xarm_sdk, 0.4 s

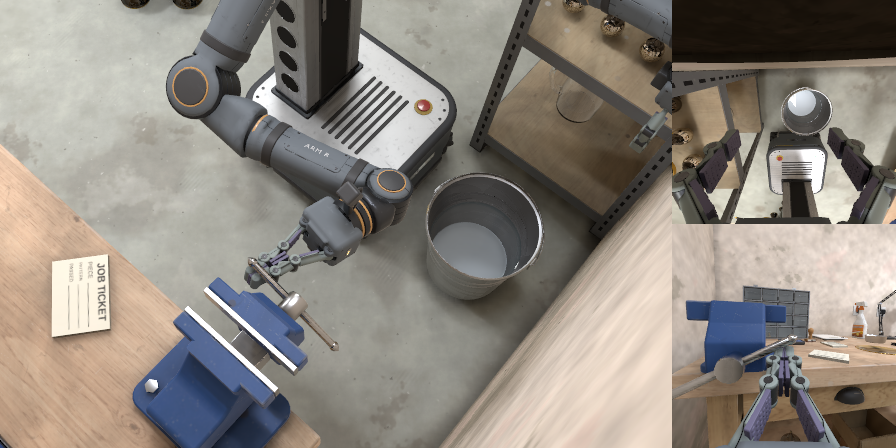R 360 -634 932, -17 -95 25, -98 17 1, 0. L 622 74 714, 0 0 -100, 0 -100 0, 106. Camera 631 -816 1795, -26 32 -91, 75 66 2
right.set_servo_cartesian([360.1, -634.4, 932.5, 1.6, -75.5, 78.4])
right.set_gripper_position(0)
left.set_servo_cartesian([622.4, 74.3, 714.5, -179.8, 0.2, 0.0])
left.set_gripper_position(850)

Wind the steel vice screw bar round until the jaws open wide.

right.set_servo_cartesian([448.0, -630.3, 986.1, -0.3, -75.0, 79.4])
left.set_servo_cartesian([622.7, 75.2, 714.3, -179.9, 0.1, 0.0])
